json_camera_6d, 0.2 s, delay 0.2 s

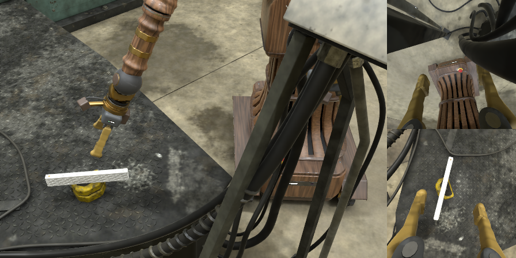R -264 26 1181, -47 70 53, -11 -65 75, 99. L 311 -35 1062, 0 75 66, -100 -3 4, 100. Camera 1252, 0 -75 -66
{"right": {"position": [-0.264, 0.026, 1.181], "rotation": [-0.874, -0.297, -0.384, -0.110, -0.649, 0.753], "gripper": 0.099}, "left": {"position": [0.311, -0.035, 1.062], "rotation": [-0.048, 0.664, -0.746, -0.999, -0.031, 0.037], "gripper": 0.100}}

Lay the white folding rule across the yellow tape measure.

{"right": {"position": [-0.259, 0.013, 1.179], "rotation": [-0.875, -0.295, -0.385, -0.108, -0.655, 0.748], "gripper": 0.099}, "left": {"position": [0.311, -0.035, 1.062], "rotation": [-0.048, 0.662, -0.748, -0.999, -0.031, 0.036], "gripper": 0.100}}
